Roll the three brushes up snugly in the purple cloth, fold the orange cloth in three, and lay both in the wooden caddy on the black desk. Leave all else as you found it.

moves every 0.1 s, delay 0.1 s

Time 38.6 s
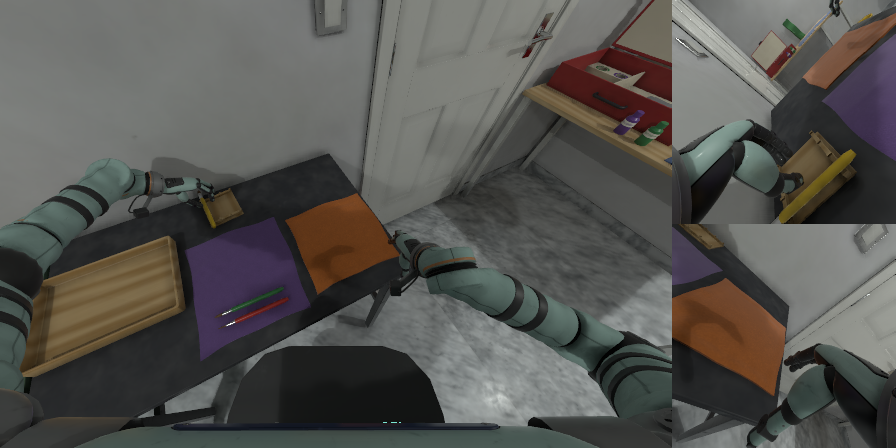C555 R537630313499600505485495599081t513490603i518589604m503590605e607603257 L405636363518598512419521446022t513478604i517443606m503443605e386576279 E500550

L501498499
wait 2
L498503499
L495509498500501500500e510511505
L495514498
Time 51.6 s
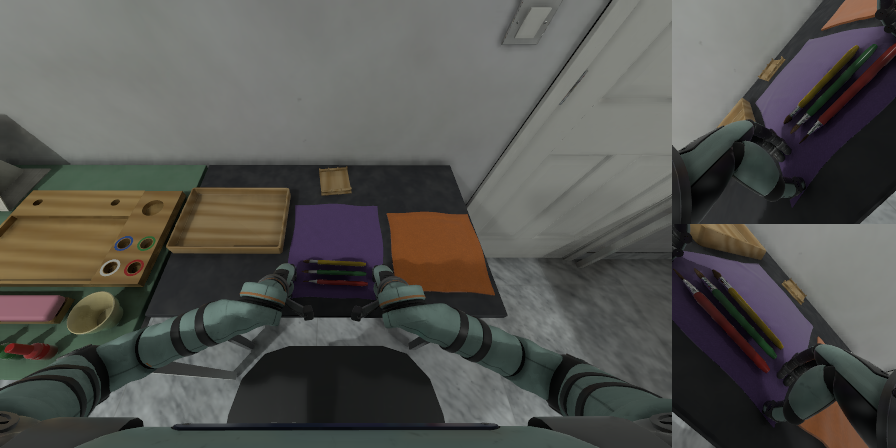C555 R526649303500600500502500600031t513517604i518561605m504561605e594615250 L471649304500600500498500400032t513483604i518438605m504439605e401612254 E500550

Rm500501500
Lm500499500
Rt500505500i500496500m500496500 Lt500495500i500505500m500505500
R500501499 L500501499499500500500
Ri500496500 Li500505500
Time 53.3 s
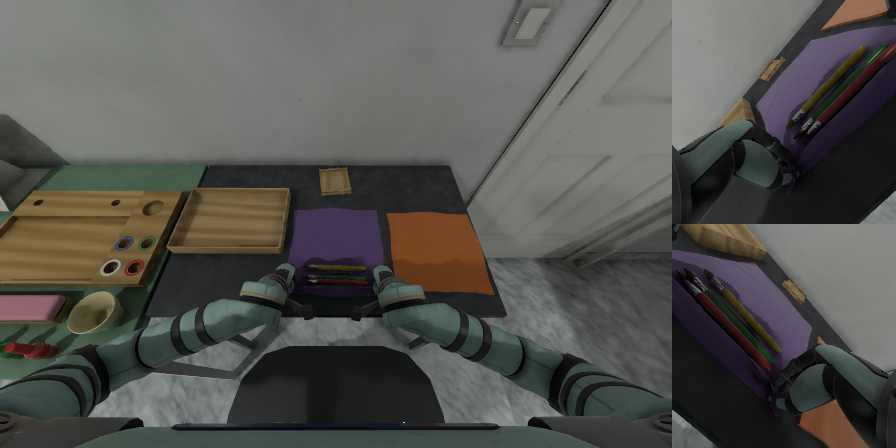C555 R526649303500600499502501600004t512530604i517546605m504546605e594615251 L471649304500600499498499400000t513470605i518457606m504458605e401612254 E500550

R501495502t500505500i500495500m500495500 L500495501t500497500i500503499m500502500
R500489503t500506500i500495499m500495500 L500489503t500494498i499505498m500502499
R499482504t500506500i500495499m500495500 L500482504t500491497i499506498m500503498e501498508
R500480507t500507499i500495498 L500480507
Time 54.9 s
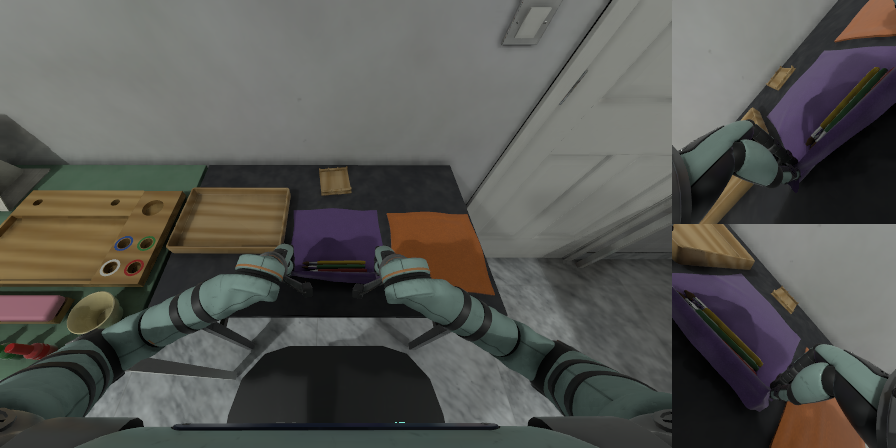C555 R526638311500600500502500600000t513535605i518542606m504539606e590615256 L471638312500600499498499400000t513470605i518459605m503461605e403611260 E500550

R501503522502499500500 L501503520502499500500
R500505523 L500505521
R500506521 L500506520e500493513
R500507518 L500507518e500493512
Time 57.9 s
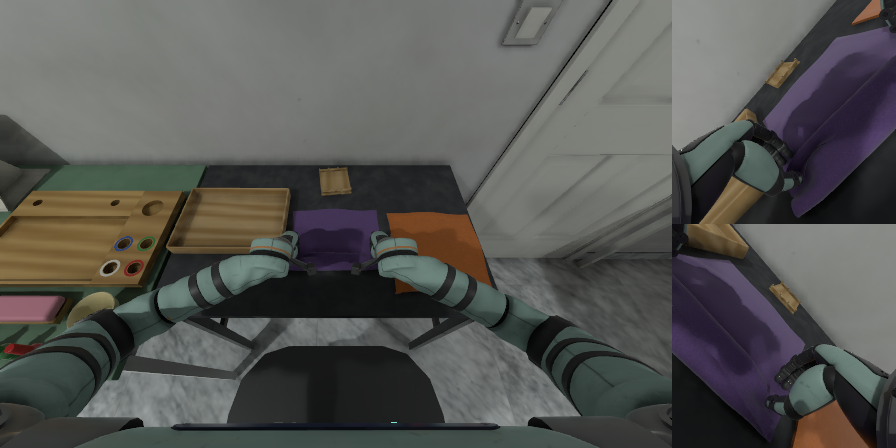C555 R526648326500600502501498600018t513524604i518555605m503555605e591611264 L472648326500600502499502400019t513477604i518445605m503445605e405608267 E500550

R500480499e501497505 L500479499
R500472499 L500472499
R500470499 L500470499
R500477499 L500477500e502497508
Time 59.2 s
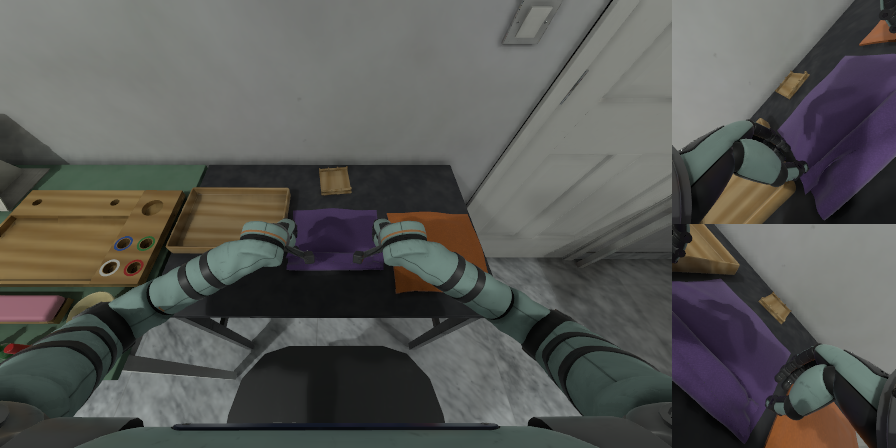C555 R526635326500600502501498600019t513524604i518555605m503555605e590610267 L472635326500600502499502400026t534467603i519425606m503432609e405606269 E500550

Lt497459468i502478485
Lt489476481i500491492m501484488
Lt490490493i500494494m501492492
Lt494496499m500494494
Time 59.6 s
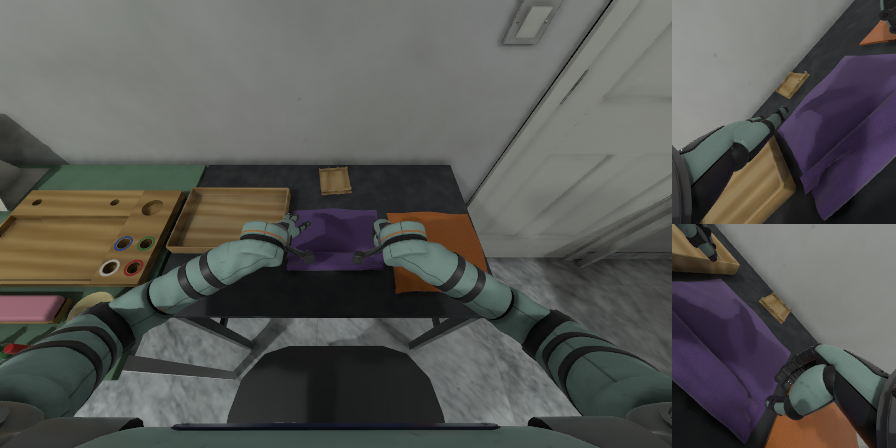C555 R526635326500600502501498600019t513524604i518555605m503555605e590610267 L472635326500600502499502400023t553417565i522384586m503377592e405606269 E500550

Rt504501500i500504501m500501500
Rt523511498i501520501m500510503 Lm500498498
Rt539527488i503544493m500538502 Lt499499499
Rt538542474i504553481m500554494
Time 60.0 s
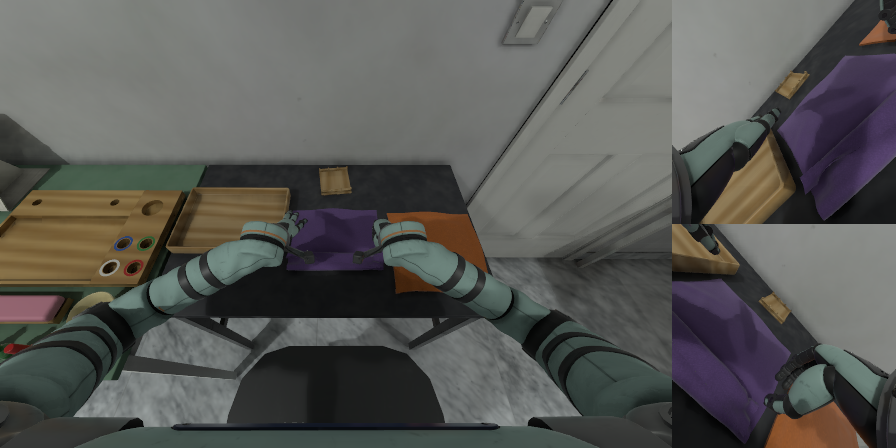C555 R526635326500600502501498600021t519526605i518561606m503558606e590610267 L472635326500600502499502400024t547413563i522380582m504372586e405606269 E500550

Rt518549464i503540480m500557480
Rt497540468i501521485m501536481
Rt490524480i500508493
Rt491510492i500506493m500508492 Lt501500500
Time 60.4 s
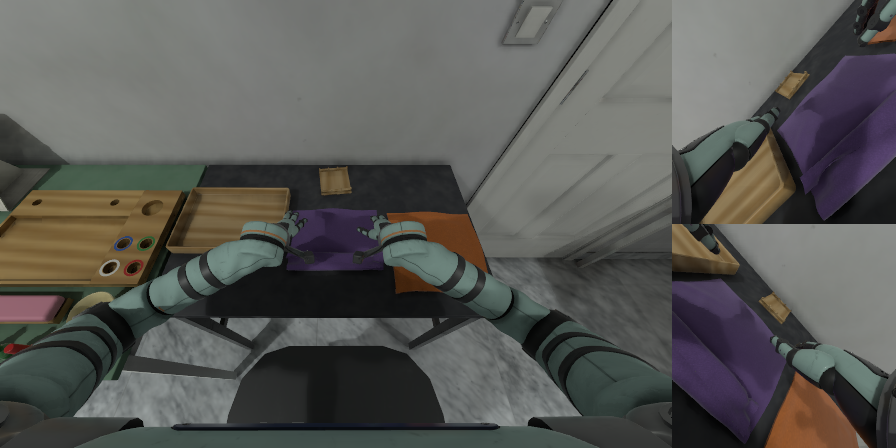C555 R526635326500600502501498600029t557576571i522614588m503621594e590610267 L472635326500600502499502400024t547413563i522380582m504371586e405606269 E500550

Rt495504498
R499501497502498500500t497502499 L502501497501501500500
R499504494504496501500t498501500i500501500 L506505493504502500500t498499500
R498509490506493502500 L511509488507503499500t497499500
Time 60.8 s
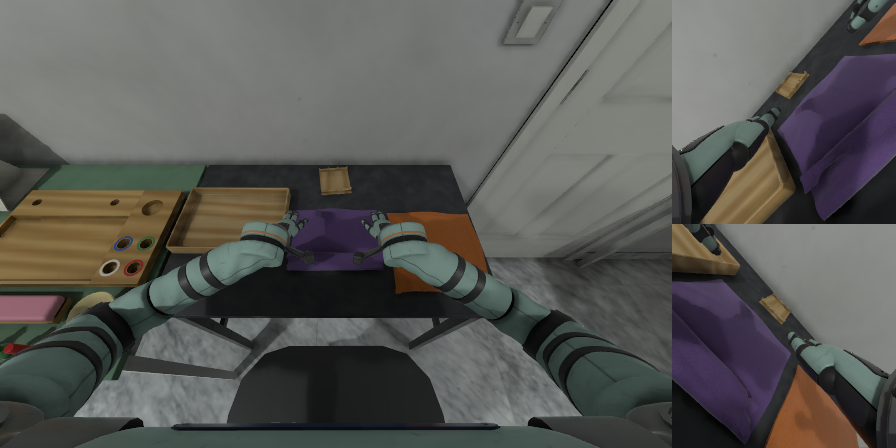C555 R526635326500600503500497600025t548587563i522620581m503628586e590610266 L472635326500600502499502400025t548413563i522380582m504371586e405606269 E500550

R497514486509489502500i501500500 L515513484509505499500
R496516483510487503500 L517517481511506499500t499500500
R496517483511486503500i500500499 L517518481512506499500t501501500
R496518483511486503500 L517518481511506498500e500505490
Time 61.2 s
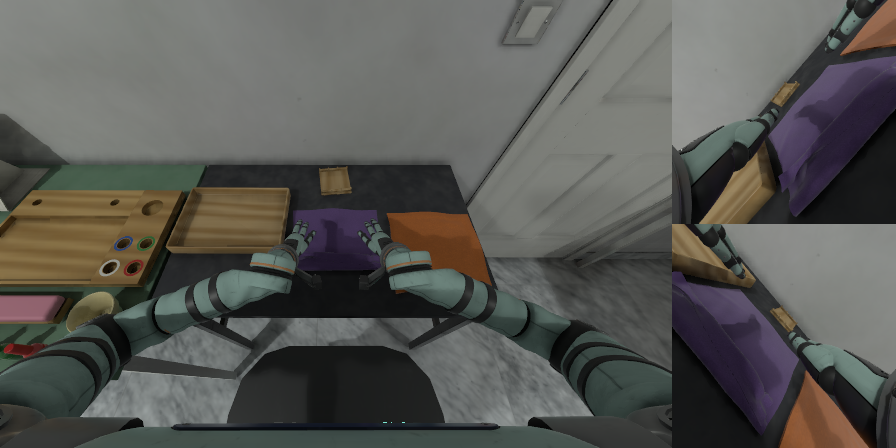C555 R524641321496599515485485598025t547587563i523620582m503629586e598608261 L478641320502599516492516402024t545412563i522380582m504371586e405609264 E500550

R496518484511487503500 L517518481511506498500e502504492
R497517485511487503500 L516518482511506498500t501500500e503505491
R497517484511486503500i500500501 L515517483511505499500e505506491
R497519488508489503500 L512518487509504499500
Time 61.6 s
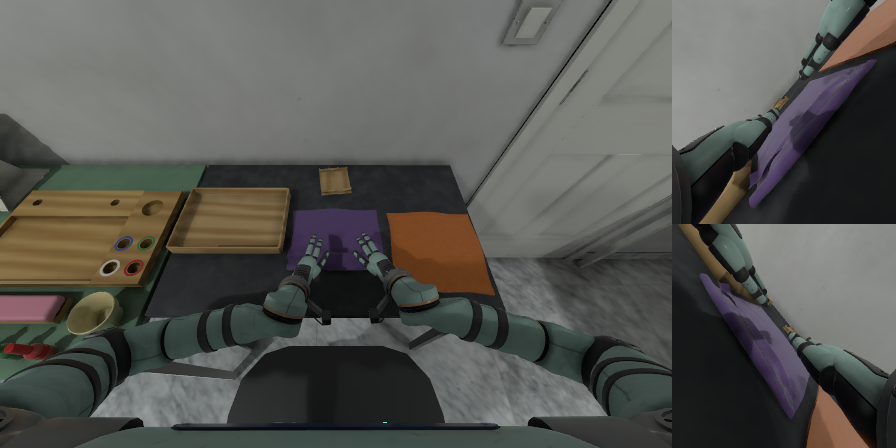C555 R522649315488595530467468589025t547587563i522620581m503629586e605606255 L486650313506595532484533407024t546413563i522380582m504371586e406612259 E500550

R498522493504494502500e500503494 L508520494505503499500
R498520503502497501500 L503519504
R499513516 L500513516
R500506526i500500499 L500506526
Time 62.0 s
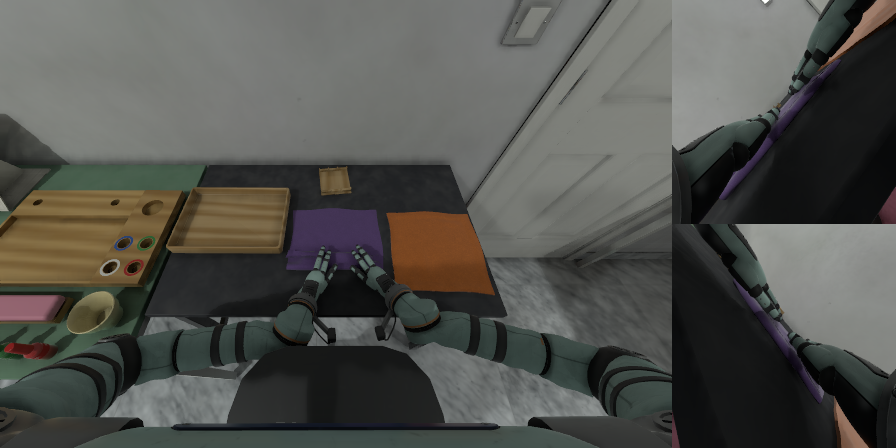C555 R521658313481591536458459581025t547587563i522620582m503629586e606607252 L489659311508591540480541411024t547413563i522380582m504371586e409614258 E500550

R500501531 L500501532e505492522
R500499534 L499500534e505490524
R501500535 L499500535e506490522
R500500535 L500500535e508491521
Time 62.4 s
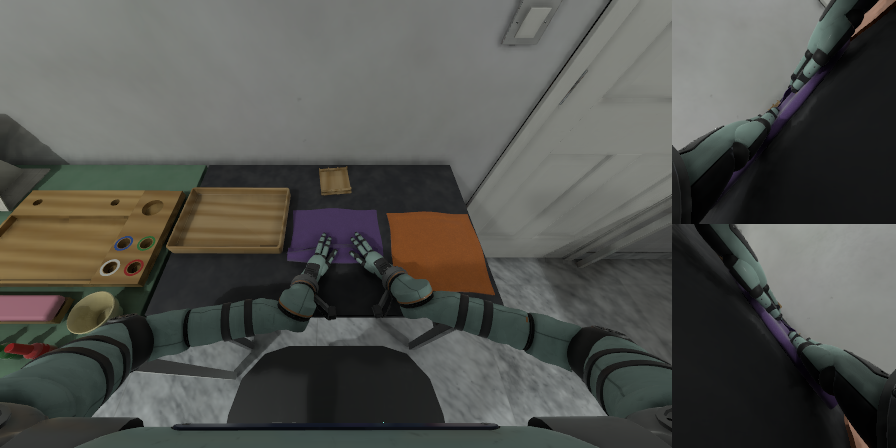C555 R521661326481591536458459581024t547587562i522620581m503629586e602606260 L489661325509591540481541411024t546412561i522380582m504371586e411611267 E500550

R500500534t500500501i500500501 L500500535e509491521
R500500534 L499500535t500501502e510490521
R500500535 L499501536e511490521
R500500530t499500501 L500501530t500501502e511492517
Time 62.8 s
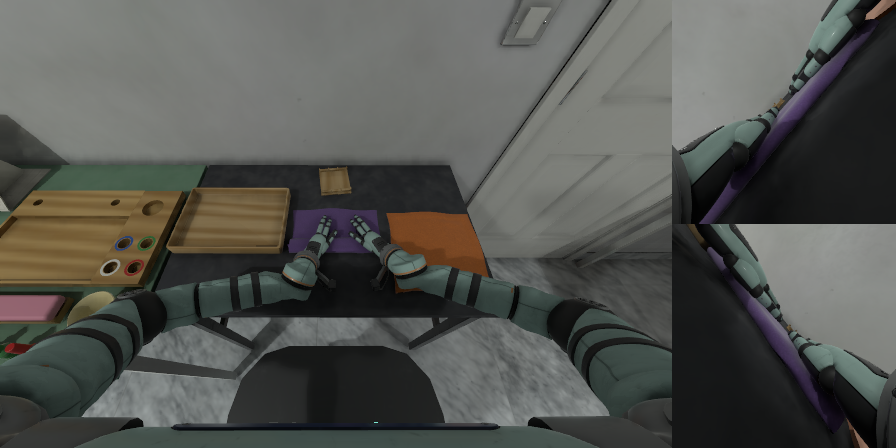C555 R521661342481591536458459581024t547588562i522620581m503629586e598603271 L490661341509591540481541411024t547412562i522380582m504371586e415607276 E500550

R501500520t497500501 L500500520e508494511
R500499511i500500499 L500500511
Rt500500501 Lt501501500
hold
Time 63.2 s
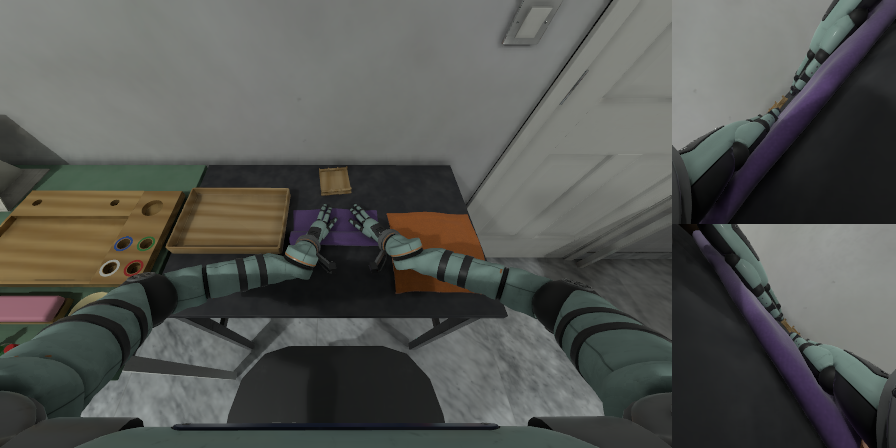C555 R521661351481592535458460581024t545588563i522620582m503629586e594601276 L490661350509592539481540410025t547413563i522380582m504371586e418604281 E500550

Rt502500500 Lt501500500
hold
Ri500500501
R500494497t499501500 L499495496t499499499
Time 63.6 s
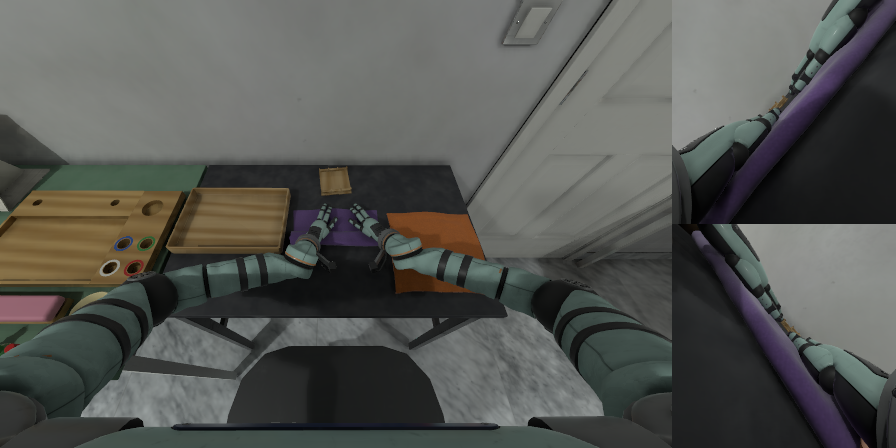C555 R522661351481591536458460581025t547587563i522620581m503629586e594601276 L490661350509592539481540411025t548414563i522380582m504371586e418604281 E500550

R500487493 L499489493
R499484489496500498500 L500485489496500501500
R500484486491500495500t498501500 L499484484490500502500
R501485483487500493500t501500500i500500499e509469522 L499484482486500503500
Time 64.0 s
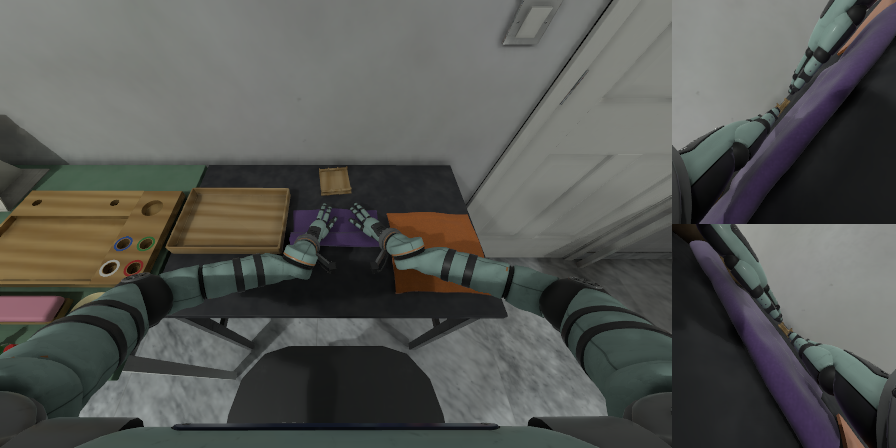C555 R522657349482592534457462582024t546588563i522620582m503629586e597598277 L489657348508593537480538410024t547413562i522380582m504371586e416603281 E500550

R502485481485500492500e507467524 L499485482484500504500
R502486481484499492500e503469522 L499486481483500504500
R502486481484499492500t501500500e500471520 L499486480483500504500
R502486481484500492500 L499486481483500504500
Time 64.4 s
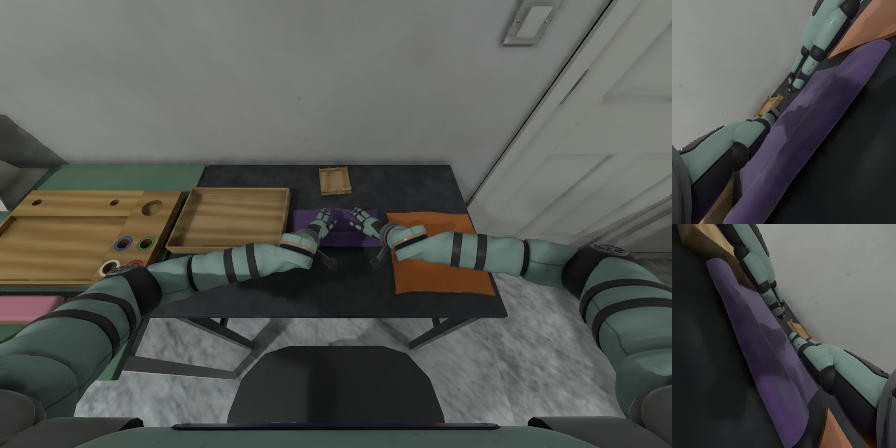C556 R523652340493599514454484588024t546587563i522620581m503629586e600585286 L489652339503599515479515403024t547413562i522380582m504371586e413600283 E500550

R501487482484500491500i500500501 L499487482482500504500e502489512
R501496485488500493500t498501500 L499496485487500503500e502493508
R500508487493500497500 L500508488494500501500
R500510481t499500500 L500510481
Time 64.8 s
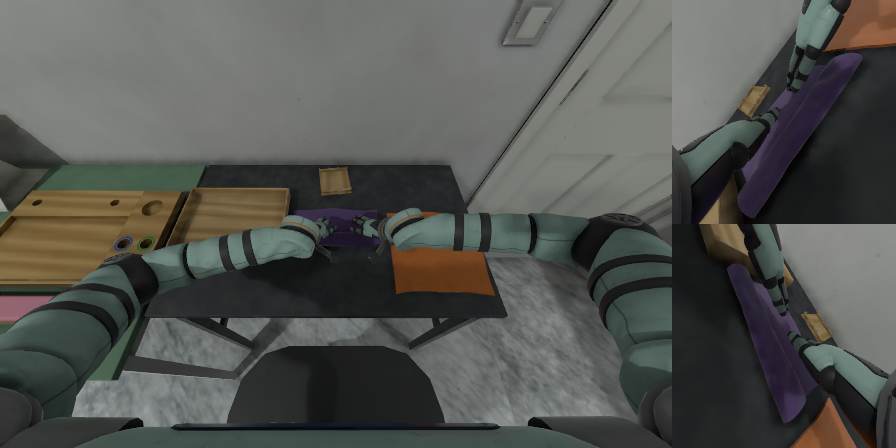C555 R524648333504600493454508588025t547587563i522620581m503629586e599577292 L488648331498600492479492403024t547413562i522380582m504371586e413596287 E500550

R500504471 L500504471499500500500
R499499465t501500500i500500499 L500500465
R499499463 L499499463
R500500464e506507491 L499499464e495508487
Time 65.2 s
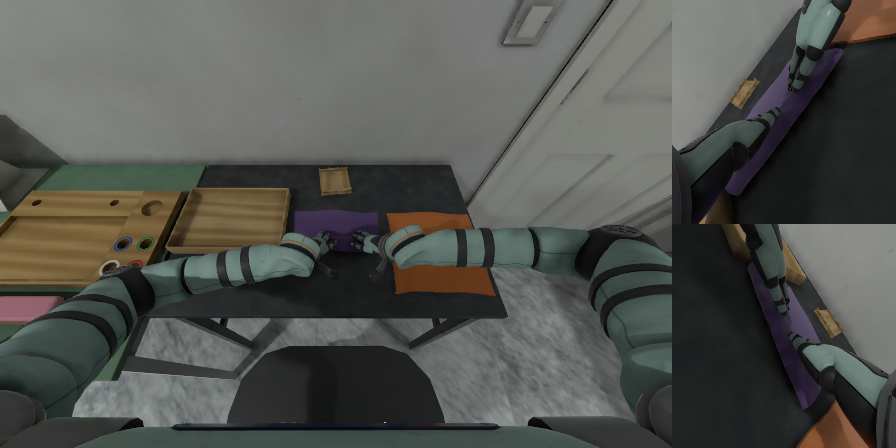C556 R524651321504600491454510588024t546587563i522620582m503629586e601580288 L488651320498599490479490403024t547413562i522380582m504371586e412601281 E500550

R500499465 L500499464e497508488
R500499472 L500499471
R499499480i500500501 L500499481
R499499489 L500499490
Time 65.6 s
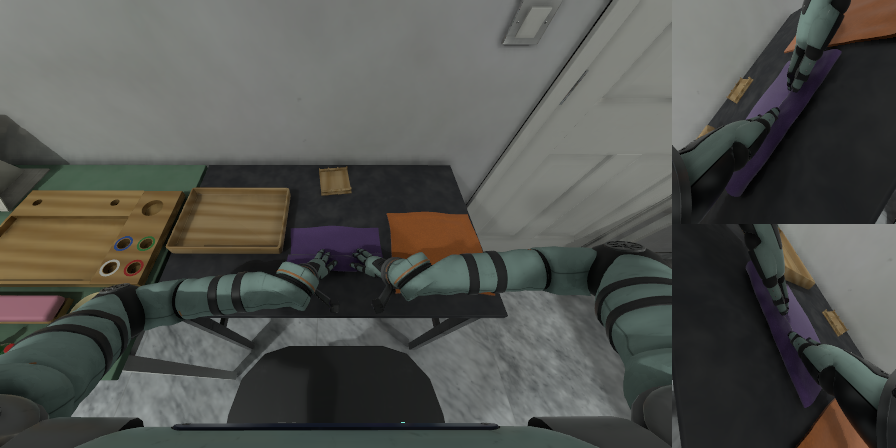C555 R524651307504600491454510588025t547587563i522620581m503629586e604584284 L488651305498600490479490403024t547413562i522380581m504371586e410605275 E500550

L500499496
hold
hold
hold
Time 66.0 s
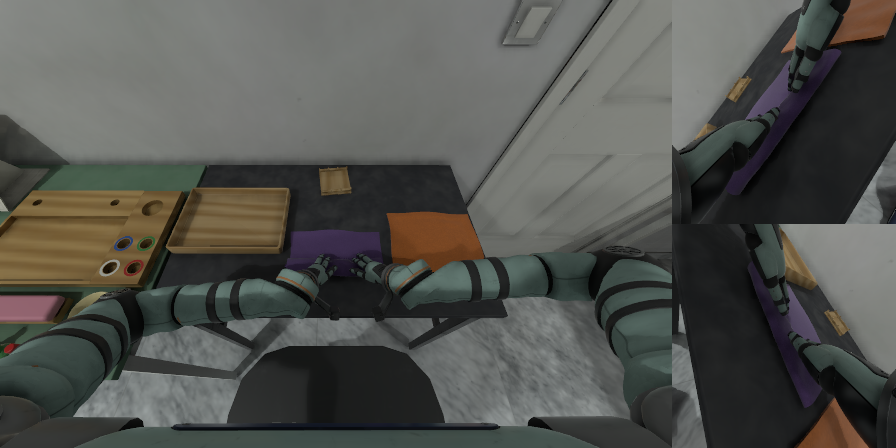C555 R524651305504599491454510588025t547587563i522620582m503629586e604585283 L488651303498599490479490403024t547413562i522380581m504371586e409606274 E500550

hold
Li501500500
R500499498i500500499
hold
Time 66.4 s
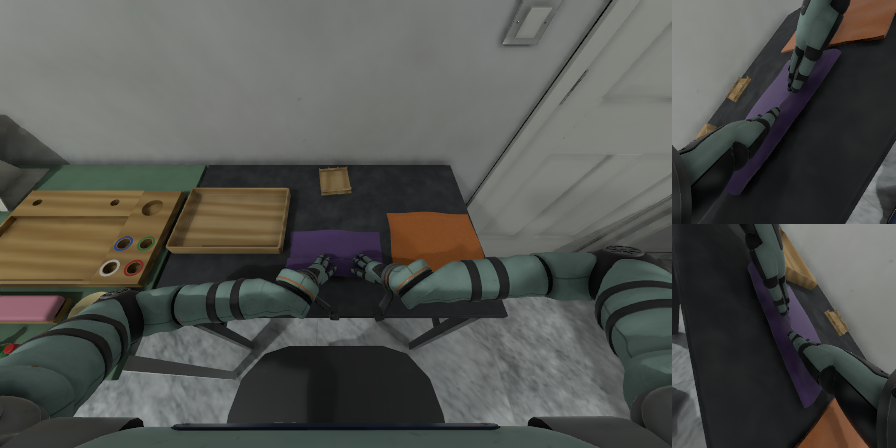C555 R524651305504599491454510588025t547587563i522620582m503629586e604585283 L488651303498599490479490403024t547413562i522380581m504371586e410606274 E500550

R499499499
hold
hold
R500491498i500500501 L500492497
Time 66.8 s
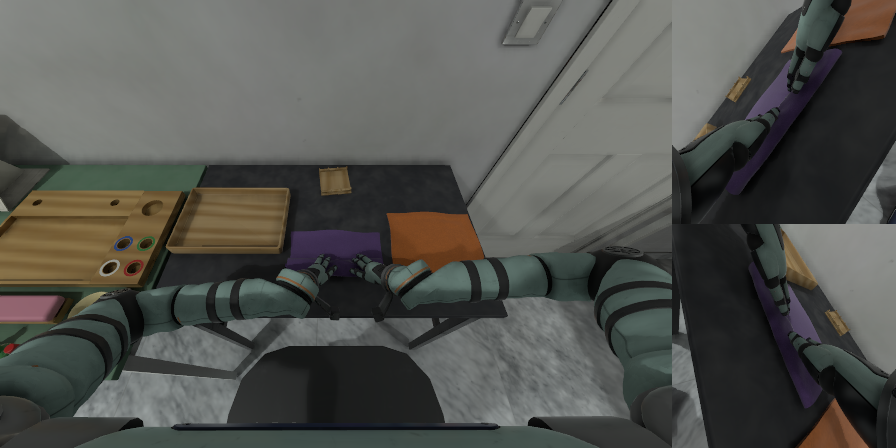C555 R523651304505599491454510588025t547587563i522620581m503629586e604585283 L488651303498599490479490403024t547413562i523380581m504371586e410606274 E500550

R500485496501500500500 L500486496501500500500
R500488496505500502500 L500487497506500499500
R498493497510500505500 L500493498511500498500i499500500
R498500499513500507500 L500501500514500497500
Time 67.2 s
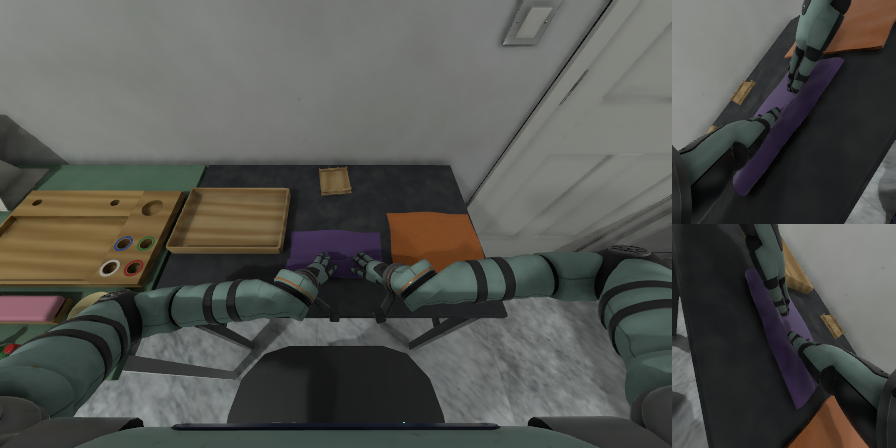C555 R523647303503600494454507588025t547587563i522620582m503629586e606584282 L488647302499600494479494402024t547413562i523380581m504371586e409606273 E500550

R498507500515500508500 L501506501516500497500e495501494
R498510500516500508500i500500499 L501509502517500497500e496501494
R498510500515500508500 L501510502517500496500e497503493
R498510501515500508500 L500510501517500496500e498504493
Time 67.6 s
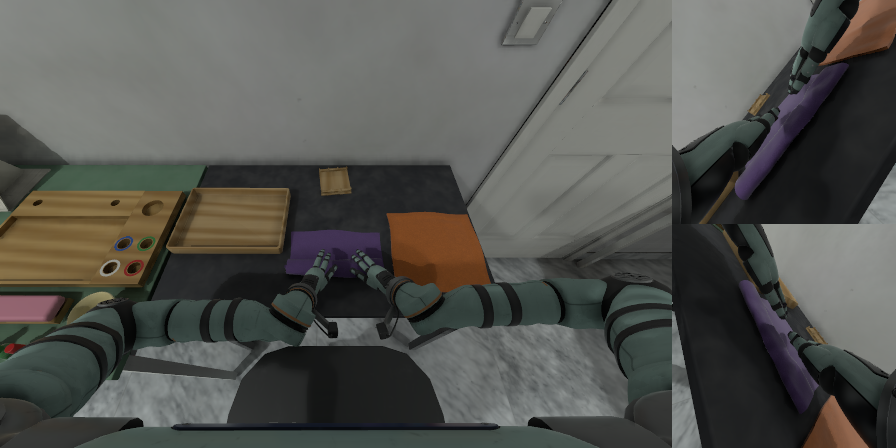C555 R522650305492598516455483587024t547587562i522620582m503629586e608591273 L489650304503598517479517404024t547413562i522380581m504371586e407607270 E500550

R499511501515500508500 L500510501516500496500
R499516501511500505500e497513486 L500515502511500497500
R498520503505500502500e493510496 L500520505506500499500
R499516513502500501500 L500516514
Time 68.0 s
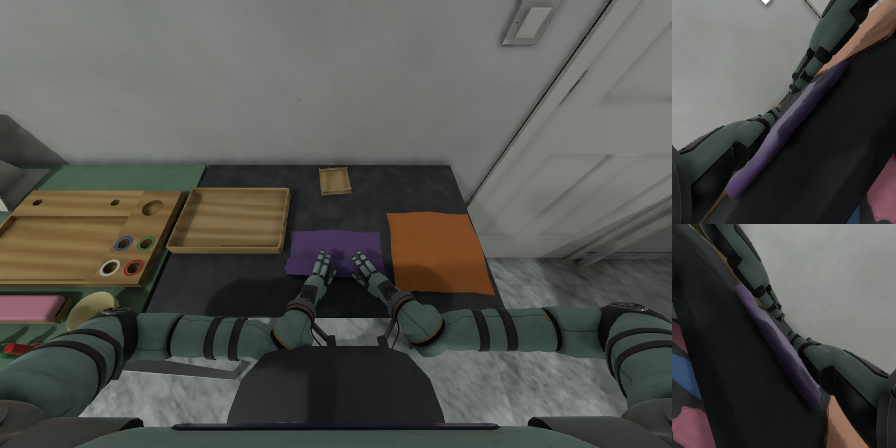C555 R521655306482592535457461582025t547587562i522620581m503629586e608597265 L489655306508592538481539410024t547413562i522380581m504371586e407609267 E500550

R500509523 L500508522
R500503529 L500503529e504491518
R500500532 L500500532e505488521
R500500534 L500500533e505489519
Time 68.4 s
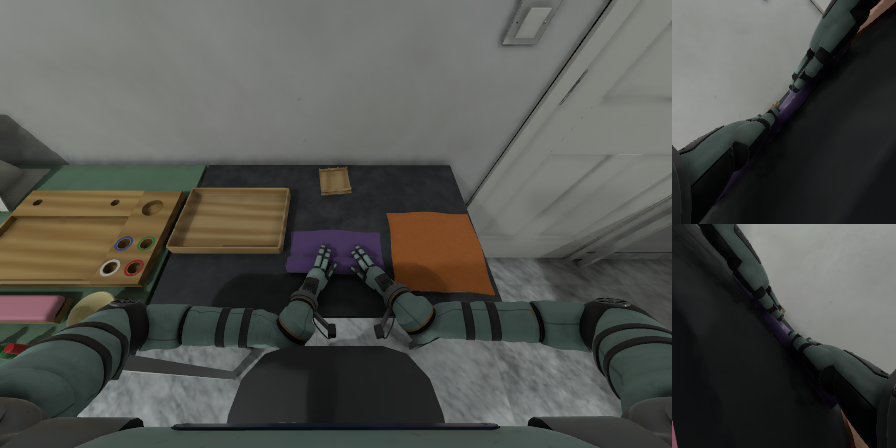C555 R521660315481591536458459581024t546588562i522620581m503629586e605598269 L489660315509591540481541411024t547412562i522380581m504371586e410607272 E500550

R500500535 L499500533e506490518
R500500536 L499500533t500501501e506489517
R500500536t500499502 L499500534t500501502e508489517
R500501535 L500500533e509490516
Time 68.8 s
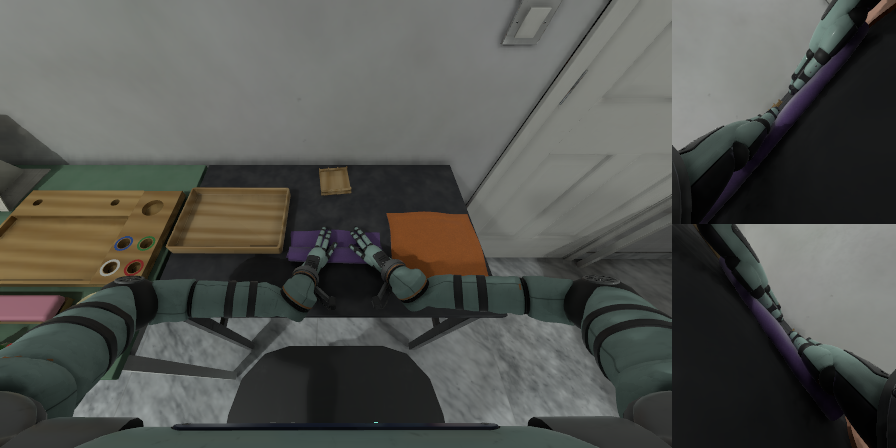C555 R521661331481591536458459581024t546588562i522620581m503629586e602595277 L489661330509591540481541411024t546412562i522380581m504371586e412603280 E500550

R500500533 L500501531e509491515
R500500525t501499501 L499501524
R500500515t502499500 L499500514
R500498507 L500500506t501500500
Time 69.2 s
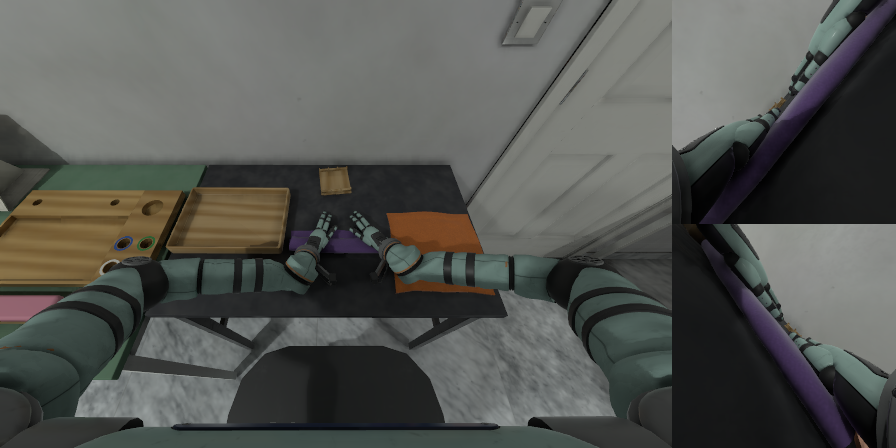C555 R521661345481591536458460581025t547587563i522620581m503629586e597592283 L490661343509591539481540411025t547413563i522380581m504371586e416598286 E500550

Rt499501499
Lt501500500
Lt498499500
hold
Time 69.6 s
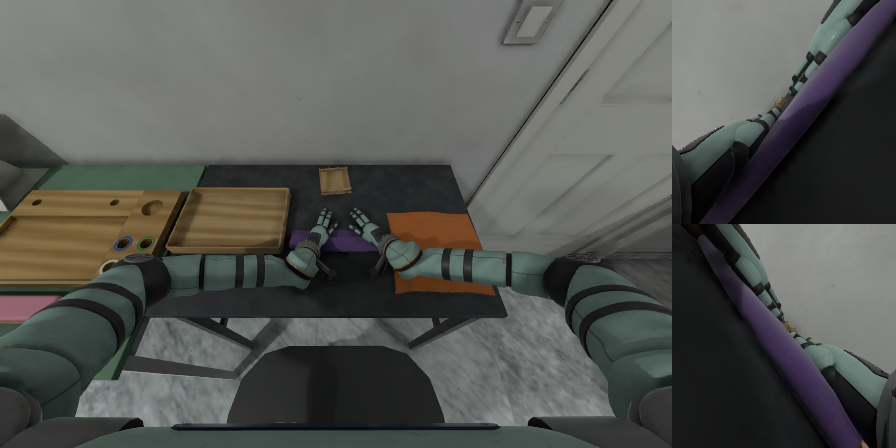C555 R521661347481591536458459581025t547587563i522620581m503629586e596592284 L490660345509591540481540411025t548413563i522380581m504371586e417598287 E500550

R499497499 L499498498t500500499
R499490497 L499492496t500500499
R500484491e508490502 L500486491
R500483477e513491496 L500483477
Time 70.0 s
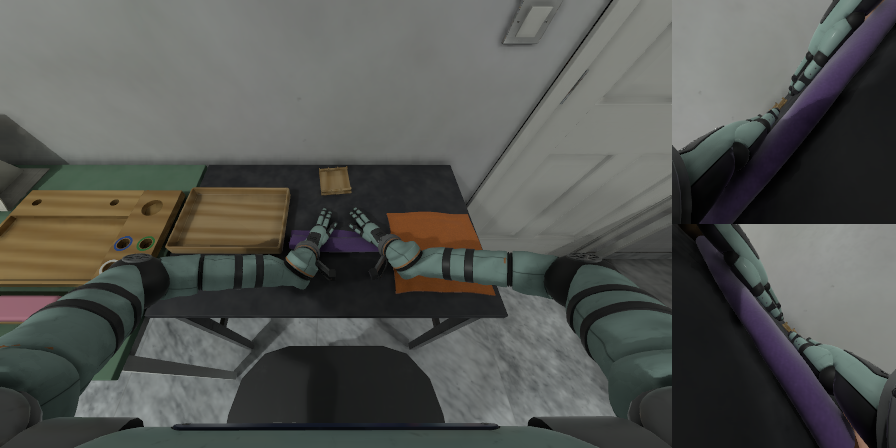C556 R521659346481591536458459581024t547587562i522620581m503629586e597591283 L489659344509591539481540411024t546413562i522380581m504371586e416598286 E500550

R500486462e515498488 L500486464
R500492453e515505482 L500491455
R500500456e511510481 L500500458
R499512476 L499512477
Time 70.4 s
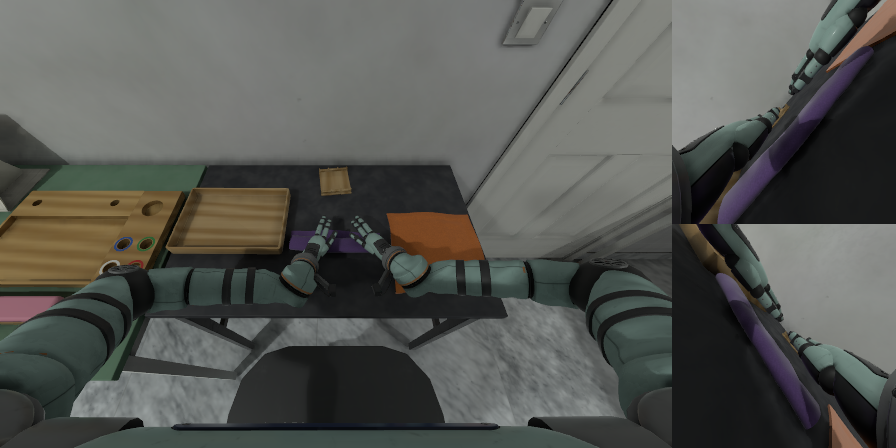C555 R521654332482591536458459581024t547587562i522620581m503629586e604590279 L490654331509591540481541411024t546413562i522380581m504371586e411600281 E500550

R500519499 L500519499
R500514518 L500513517e508496509
R500505528 L500504528e508490516
R500500533 L500501533e508489517
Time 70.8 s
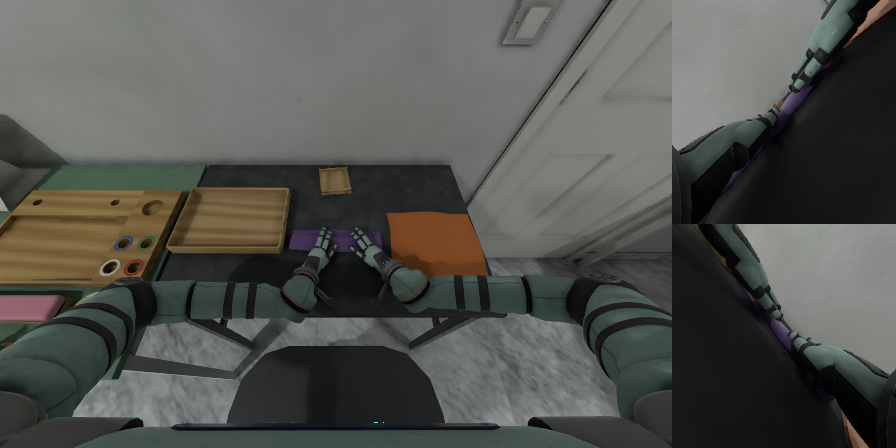C555 R521660330481591536458459581024t547588562i522620581m503629586e602594277 L490660329508591540481541411024t546413562i522380581m504371586e412603280 E500550

R500499535t501499501 L499500534t500500501e509489516
R500500536 L499500534e511489516
R500500536 L500500535t500501502
R500500536t500499502 L500501536t500501502
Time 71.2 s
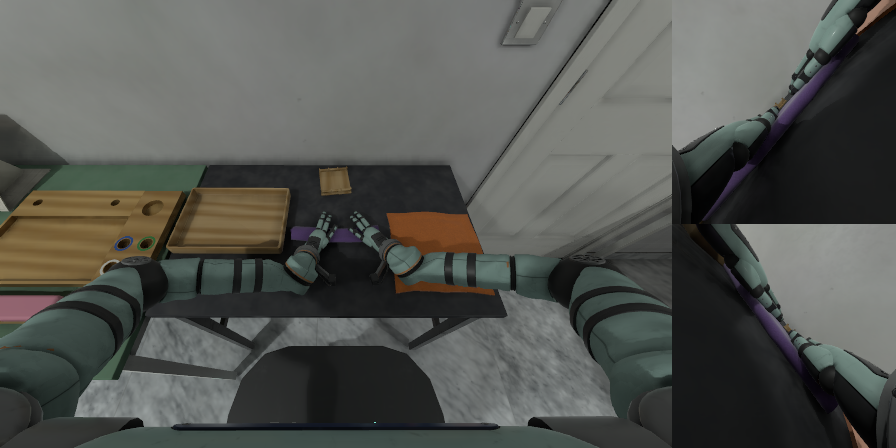C555 R521661345481591536458459581024t547588561i522620581m503629586e597592284 L490660344509591540481541411024t547412561i522380581m504371586e416598287 E500550

R500501533t499499502e483495515 L499501533t500501502
R500500524t499499502 L499500523t500501502
R500499514 L500500513
R500499505 L500500505
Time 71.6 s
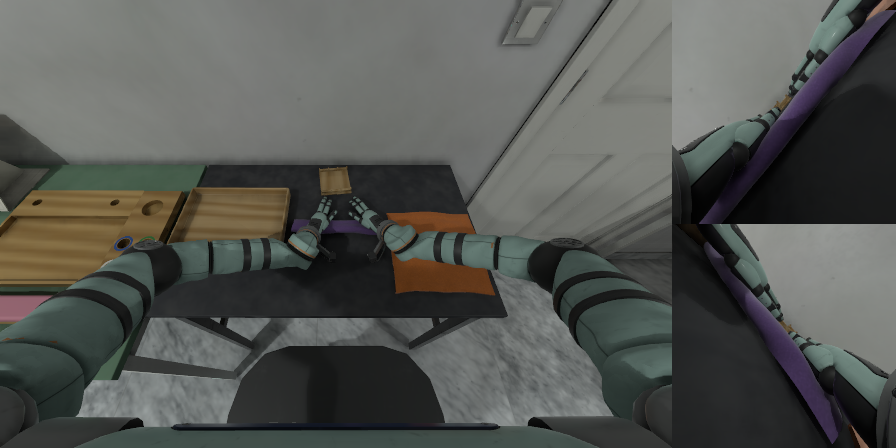C555 R521661359481591536458460581025t547587563i522620581m503629586e591589289 L490660358509591539481540410025t547413563i522380581m504371586e421594292 E500550

R500499500
hold
Lt501500499
R499498499t500500499 L499499498
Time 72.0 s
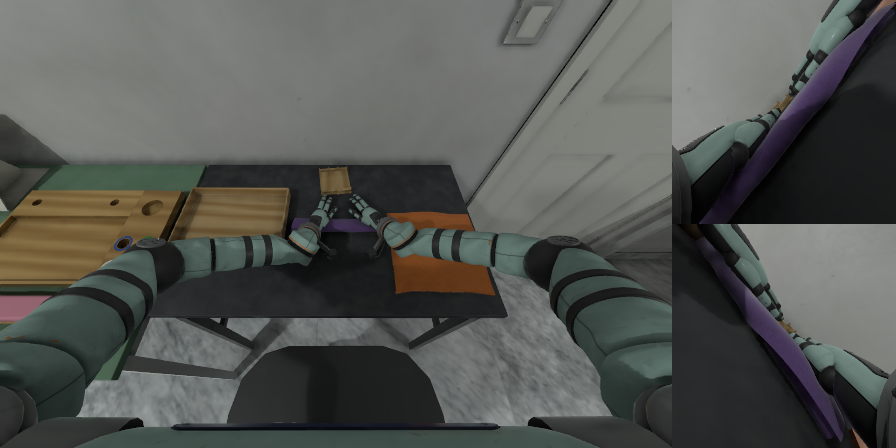C555 R522661361481591536458460581025t546587564i522620581m503629586e590589290 L490660359509591540481540411025t547413564i522380581m504371586e422594292 E500550

R499492498t500501499 L499493497
R500485496 L500485496t500500499e494492504
R499476489499501500500 L499476489499500500500e488488504
R499470481498502500500 L496471481498500501500e481488501
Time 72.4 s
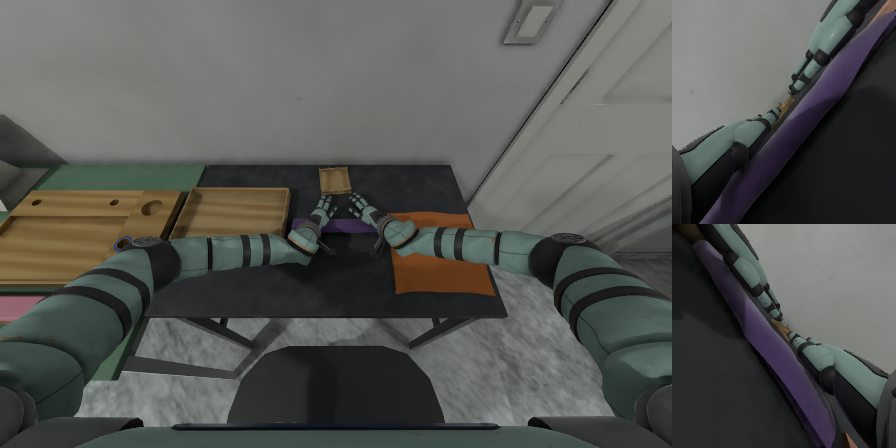C556 R521658360481591536458459581025t547587563i522620581m503629586e592587290 L490657358509591540481541411025t547413563i522380581m504371586e421593292 E500550

R498473468495505498500 L493474469495500501500e477490497
R497480456491508497500t501500500 L491480458491500502500e476493494
R496483450490509496500 L489483453490500502500t500499500e477494492
R496484448490509496500 L489484451490500502500e479496491
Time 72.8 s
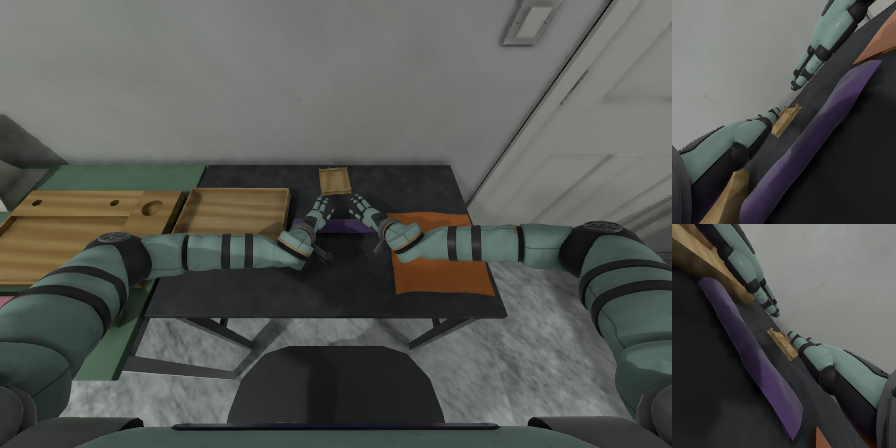C555 R521647347486594530464467587025t547587563i522620581m503629586e598580290 L487647345507594532480533408025t547413562i522380581m504371586e411589291 E500550

R496484448489509496500t498501500e502502497 L489484451489499503500e482498490
R496484448489509496500t497501500e499506497 L489484451489499503500e484499490
R496484448490509496500e496512496 L489485451489500502500e486499490
R496485450490509496500t499500500e492517495 L489485452490500502500e488501491
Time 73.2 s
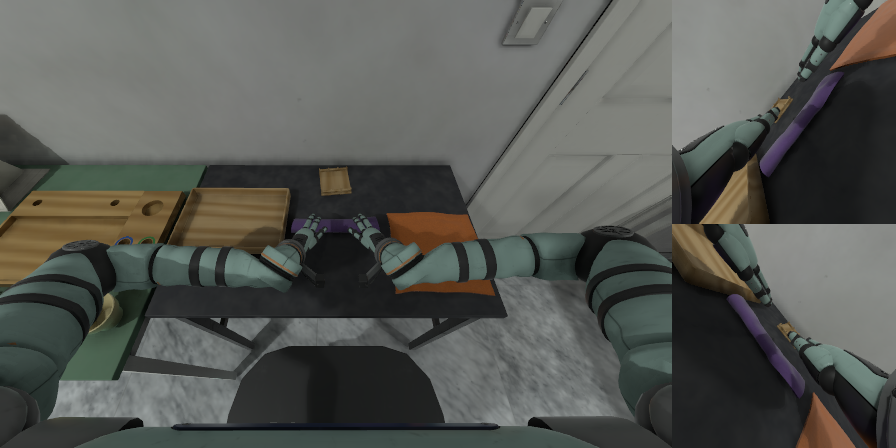C555 R520641324494598517475482595024t546588563i522620581m503629586e600581289 L482641324504598518480518404024t547413562i522380581m504371586e402588287 E500550

R497488461492507497500t501499500e492515496 L492488463492499502500e493502493
R498492475495504498500i500500501 L495492476494499502500
R499496488 L497496488
Rt501500500
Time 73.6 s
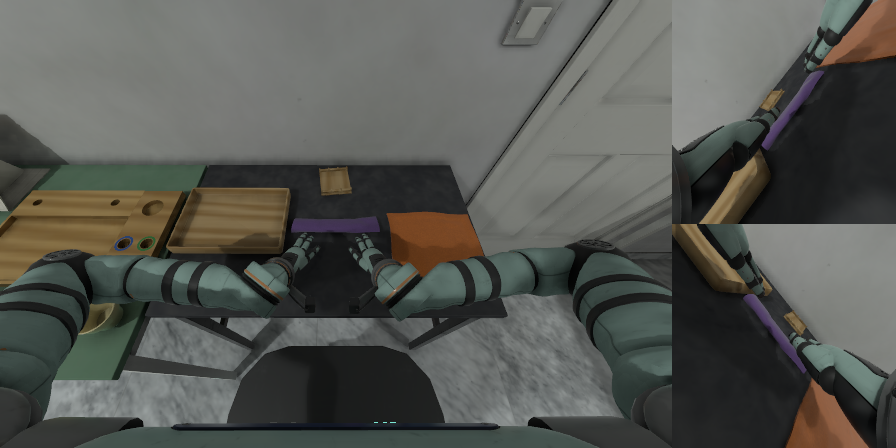C555 R519636307499600506484494599025t546587563i522620581m503629586e598587287 L478636308502600506481507402024t547413562i522380581m504371586e398588284 E500550

hold
hold
hold
R500498498 Lt507505503i500503504m500501502
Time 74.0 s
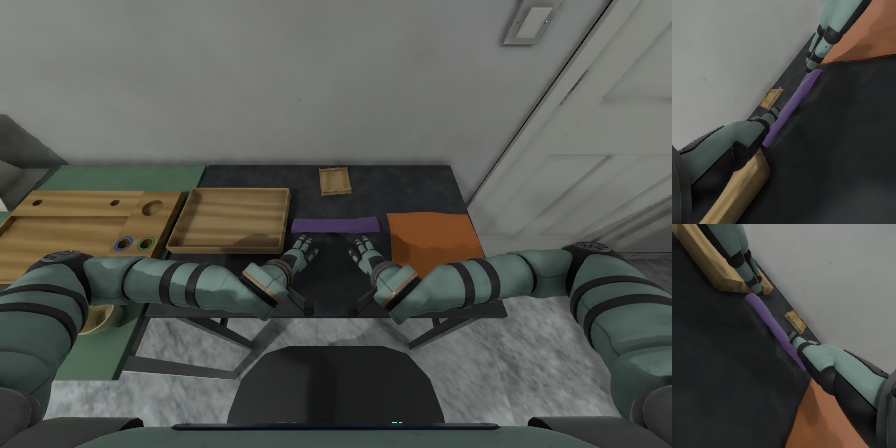C555 R519636306499600506484494599025t547587563i522620582m503629586e597588286 L478636307501600505481505402024t547413562i522380581m504371586e398588283 E500550

Lt519525516i498512512m500509509
Lt514551531i497520517m500522515
Lt487571539i496526518m500533517
Lt455575528i497521512m500527511
